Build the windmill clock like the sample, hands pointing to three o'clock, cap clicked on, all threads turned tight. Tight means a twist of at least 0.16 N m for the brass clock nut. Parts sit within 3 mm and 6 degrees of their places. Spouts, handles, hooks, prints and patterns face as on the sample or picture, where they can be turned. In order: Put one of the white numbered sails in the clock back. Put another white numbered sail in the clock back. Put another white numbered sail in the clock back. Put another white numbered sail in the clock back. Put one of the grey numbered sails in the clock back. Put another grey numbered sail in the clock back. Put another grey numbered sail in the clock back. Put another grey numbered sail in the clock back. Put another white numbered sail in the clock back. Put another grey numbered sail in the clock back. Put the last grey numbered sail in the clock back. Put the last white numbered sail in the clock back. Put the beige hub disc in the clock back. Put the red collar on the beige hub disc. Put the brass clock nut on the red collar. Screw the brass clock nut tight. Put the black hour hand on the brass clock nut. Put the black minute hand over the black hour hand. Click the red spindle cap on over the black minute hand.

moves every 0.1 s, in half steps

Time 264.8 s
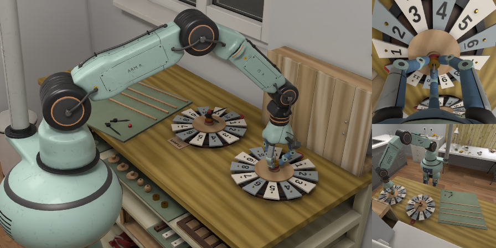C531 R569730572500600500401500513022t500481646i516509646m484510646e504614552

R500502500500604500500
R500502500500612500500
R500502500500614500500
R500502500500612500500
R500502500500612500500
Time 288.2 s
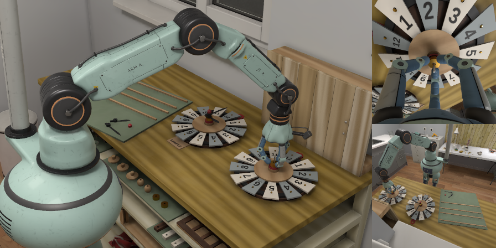C531 R569728572500600500425500434025t500479646i519507645m483512646e504613552

R500444502i508511503m487502502
R498442500t500497501i503505501m495501501
R500456498t500501500i500502500m500501500
R500474498i499499500m502500500
R500490500i499499500
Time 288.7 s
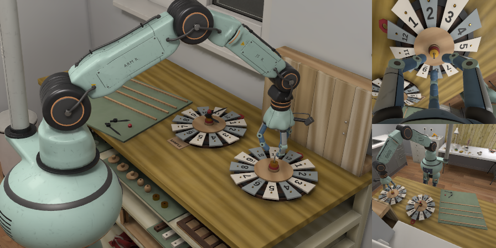C531 R569717572500600500425500434038t500474647i523513647m477514647e501605551

hold
hold
hold
Rt500493503i506503502m494503502
Rt500477506i520512505m480512505
Rt500458503i537522503m463521503
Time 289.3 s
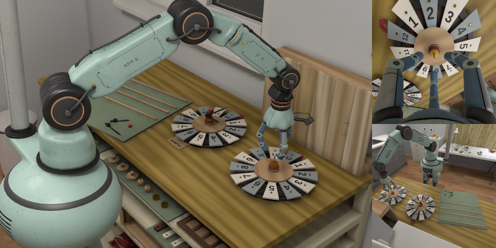C531 R569717572500600500425500434062t500460651i533519650m467519651e501605551

Rt500451497i541524498m459524498
Rt500466495i531518495m469518495
Rt500482495
hold
Rt500498499
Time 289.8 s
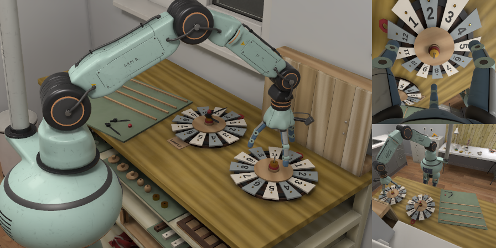C531 R569717572500600500425500434142t500418646i570541647m430540647e501605551

hold
Rt500505501i497498500m503498500
R494494504500498500500t500514501i490494500m510494500
R484490509500494500500t500513500
R463490523500488500500t500510499i491495499m509495499
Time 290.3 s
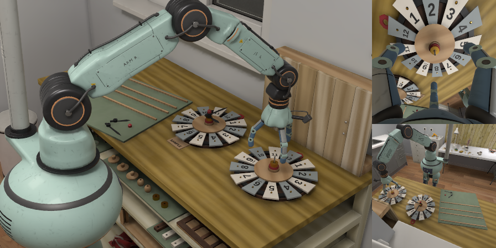C531 R567716573500600500427500431124t500431647i561535647m439535647e500604551

R445492536500480500500t500506499i491495499m509495499
R432496543500476500500t500505500i491495500m509495500
R428500543500476500500t500505500i490494500m510494500
R426500543500474500500t500506500i489494500m511494500
R428500543500474502500t500507500i490494500m510494500
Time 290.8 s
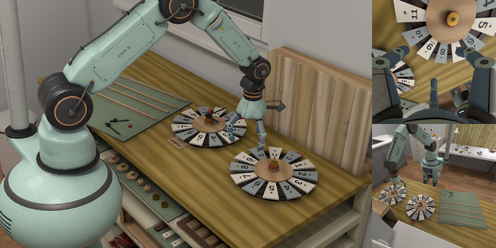C531 R548715585501600500445500416097t500439647i547527647m453527647e491594557

R428500545500476502500t500508500i490494500m510494500
R428500545500476500500t500508500i490494496m510494496
R428500545500474500500t500508500i490494493m510494493
R428500545500474502500t500508500i489494488m510494489
R428500543500476502500t500510499i489494489m511494489
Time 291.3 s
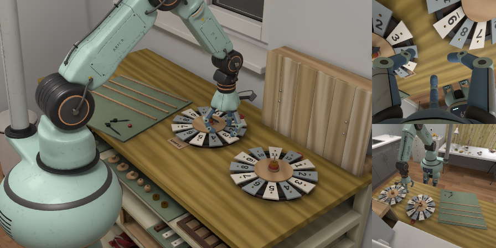C531 R530715596501600500464500407068t500450647i533519640m467519640e481588564

R426500543500476502500t500512493i490494492m510494492
R426500545500474500500t500512490i491494497m510495496
R428502543500474500500t500512488i494497499m508495499
R428500545500476502500t500511492i495497500m505497500
R428500545500476502500t500509495i495498500m504497500
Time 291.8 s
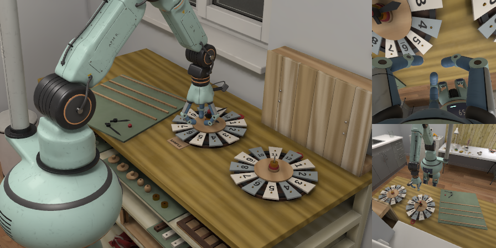C531 R508715610500600499489499401035t500470634i520512633m480511633e471584571

R428500543500474502500t500507498
R428500543502476500500t500505499m502499500
R428500543502476500500t500505500i499499500
R428500545500474502500t500502500
R428502545500474502500t500503499i497498498m504498498
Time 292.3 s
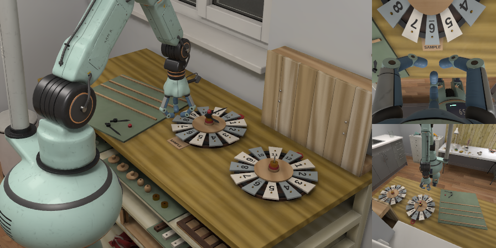C531 R491715620500600500511499401026t500477632i517510633m483510633e462583578

R428502543500476500500t500500499i499499499m501499499
R426500543500476500500t500503499i496497498m504498498
R426500545500474502500t500501500i500500501m499500500
R428500543500474502500t500503499i497498498m503498498
R430500543502476500500t500501501i503502501m498502501
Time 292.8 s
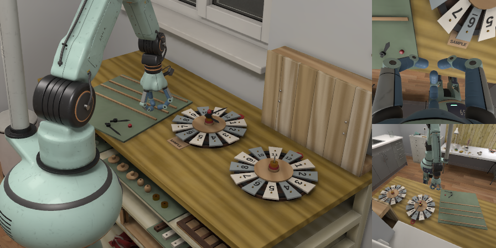C531 R471715633500600499535499406020t500479631i515508632m485508631e451583585

R428500545502476500500
R426500545500476502500m497502502
R426502543500474502500
R428500543500474502500
R428500545500476500500
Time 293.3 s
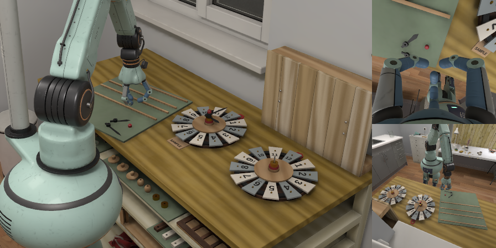C531 R449715646500600499558499418024t500480632i517510632m483510633e441586591

R428502543500476500500
R430510543502476502500
R434522539502476502500
R449542532500482500500
R465564521500488500500
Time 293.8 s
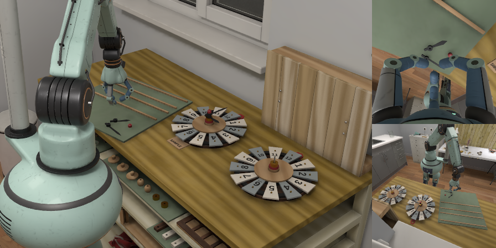C531 R433722656501600499573499431024t500480632i517510632m483510633e431593599

R482576511
R494576504
R500558500
R502536498
R500518500
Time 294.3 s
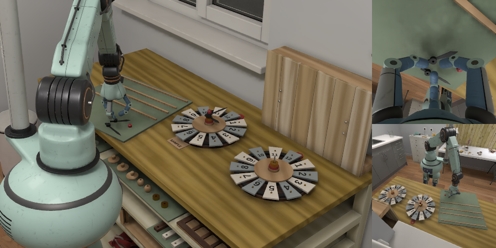C531 R431737657500600499574499433024t500480632i517510632m483510633e431605606

hold
R500500500
hold
hold
R498508500500498500500
R498516502
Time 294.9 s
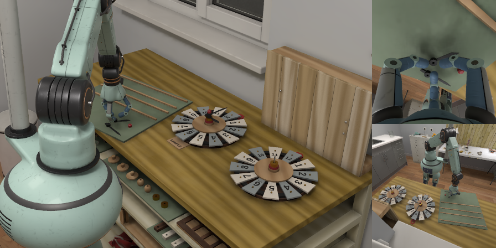C531 R431739657500600499574499433024t500480632i517510632m483510633e430606607

R498518502
R500516502
R500512500
R500506500
R500502500
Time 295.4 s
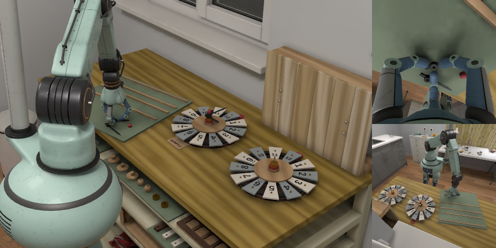C531 R431742658500600499574499433024t500480632i517510632m483510633e430608608

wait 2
Rt500506500i496498500m504497500
hold
Rm504497500
Rt500504500i496498500m505498500
Rt500503500i496498500m504498500
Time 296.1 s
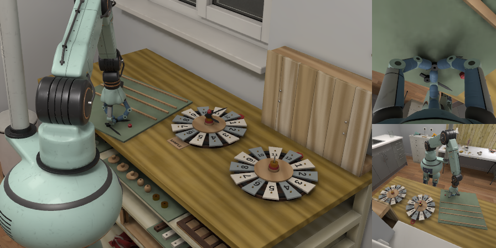C531 R431742658500600500574499433013t500486633i513508633m487507633e430609608

Rt500499500i499500500m501500499
R500502500t500501498i497498497m503498496
Rt500502497i496498496m505497495
Rt500504498i496497497m505497497
Rt500503499i496498498
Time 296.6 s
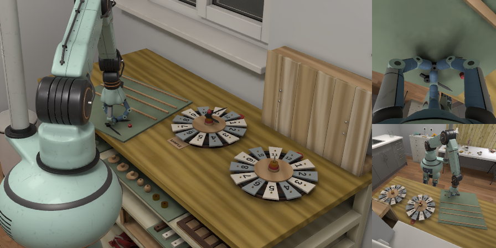C531 R431743658500600500574499433012t500487632i513507632m488506632e430609608

hold
hold
R500494500
R500480500
R504456496
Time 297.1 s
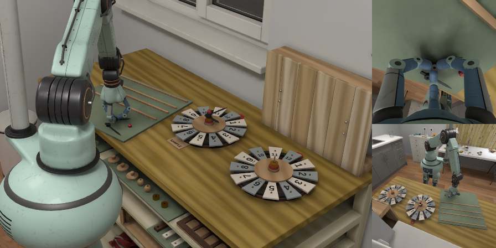C531 R431741658500600499574499433012t500487632i513507632m488506632e430607608

R510430492500502502500
R529424481500506502500
R557440466500510500500
R578462453500514500500
R586482449498516500500
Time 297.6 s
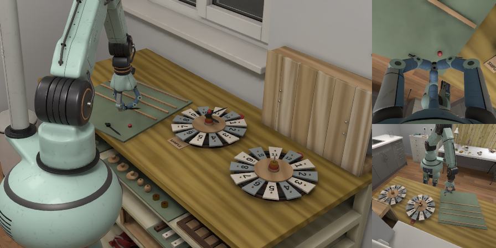C531 R444724649499600500568501427012t500487632i513507632m488506632e437593598

R590492448498516500500
R590496446498516500500
R590496446500516498500
R590496446500516498500
R588494445498516498500
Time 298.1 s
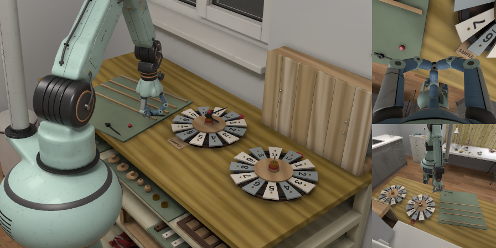C531 R469723634500600500556500417012t500487632i513507632m488506632e451588590

R588496445498516500500
R590496446500516500500
R590494446500516498500
R588494445500516498500
R588496445498516500500
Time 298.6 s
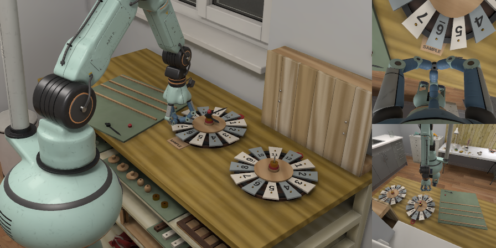C531 R493721619499600500543501410012t500487632i513507632m488506632e464587580

R590496446498516500500
R590496446500516498500
R590494446500516498500
R590494446498516498500
R590494446498518500500
